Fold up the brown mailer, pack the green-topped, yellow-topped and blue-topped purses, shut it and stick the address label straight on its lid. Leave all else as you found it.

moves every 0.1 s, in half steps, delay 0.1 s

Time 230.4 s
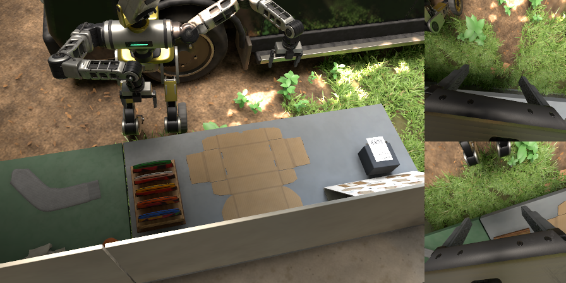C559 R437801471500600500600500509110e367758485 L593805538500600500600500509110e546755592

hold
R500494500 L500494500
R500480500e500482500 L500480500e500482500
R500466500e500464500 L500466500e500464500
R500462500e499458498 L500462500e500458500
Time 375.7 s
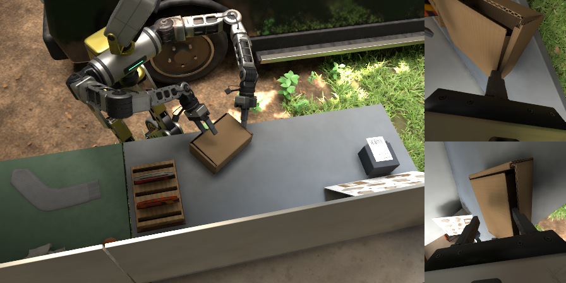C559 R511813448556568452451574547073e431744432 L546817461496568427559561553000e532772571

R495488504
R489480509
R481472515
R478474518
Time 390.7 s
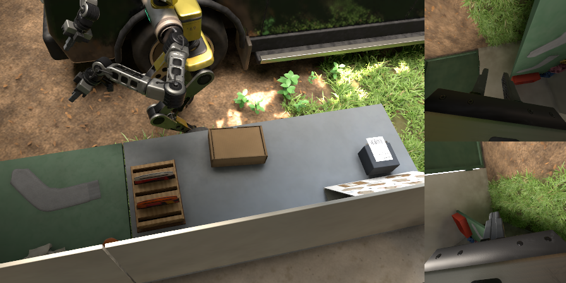C559 R350792538438574475569567527000e372736622 L369795475432571484493472404031e474765461

R502500499 B500500550
L503500497 B499501559
B499501566
R502500499 B499501571
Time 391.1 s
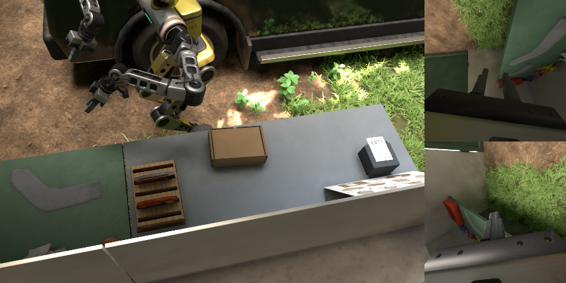C559 R362792518443574465563567539000e368736603 L393795459436571472511472405031e499765466

R502500499 B500500575
B500500577
B500500477
R498500501 L498500501 B500500433
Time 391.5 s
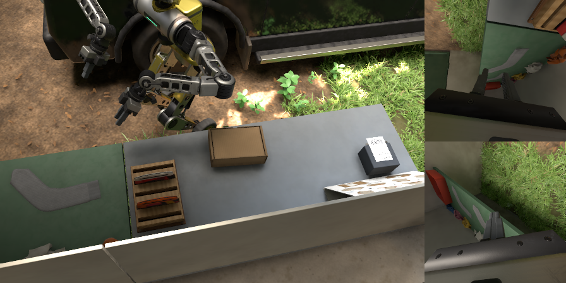C559 R378792500451575455555567551000e368736586 L419795448442571460529472408031e521765474

R485500510 B500500439
R500500503
R514496491 L514500491
hold
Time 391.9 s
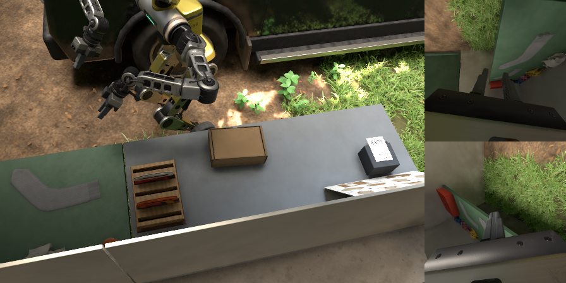C559 R366792513445574462561567542000e367736599 L400795456437571469515472405031e504765468

hold
hold
hold
hold
hold
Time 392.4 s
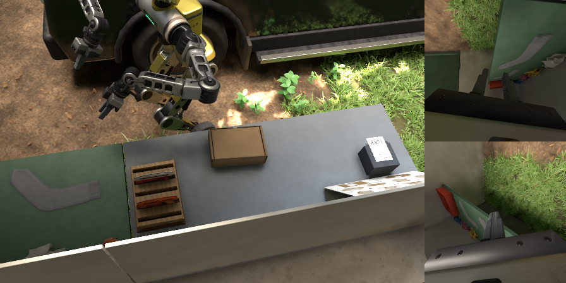C559 R366792513445574462561567542000e368736598 L400795456437571469516472405031e506765468

hold
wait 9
B500500494
B500500481
R498500501 L498500501 B500500465
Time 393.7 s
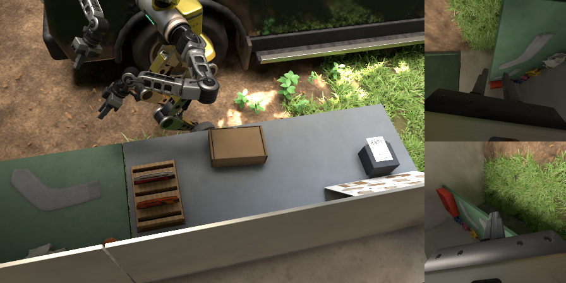C559 R364792515444574463562567541000e368736601 L397795457437571470513472405031e503765467

R498500501 L498500501 B500500508
R500500500 L500500500
L509500492
L498500501
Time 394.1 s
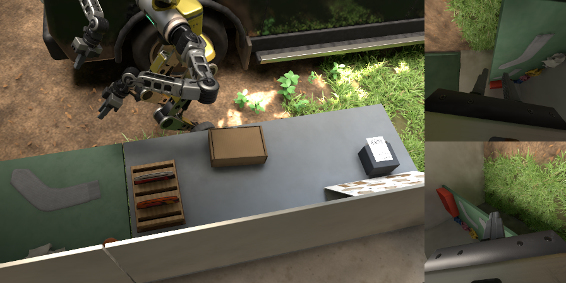C559 R366792513445574462561567542000e368736599 L400795455437571469515472405031e505765468

hold
hold
hold
hold
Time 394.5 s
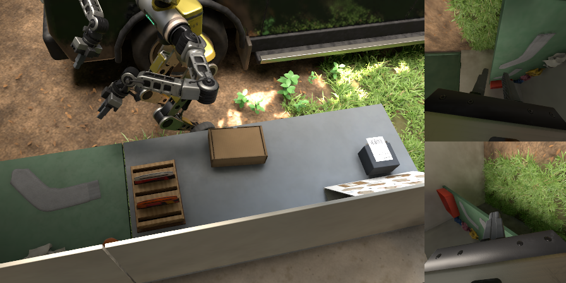C559 R365792514445574462562567542000e368736599 L398795456437571469515472405031e504765467

hold
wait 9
B500500503
R503500497 L504500499 B500500504
B500500498
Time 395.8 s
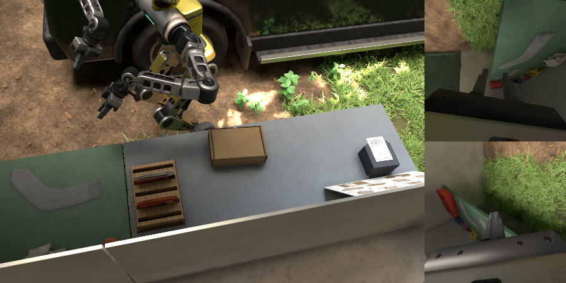C559 R365792513445574462561567542000e368736598 L399795456437571469515472405031e506765468

R500500500 L498500501
R495500504 L494500502 B500500501
R500500500 L502500499
hold
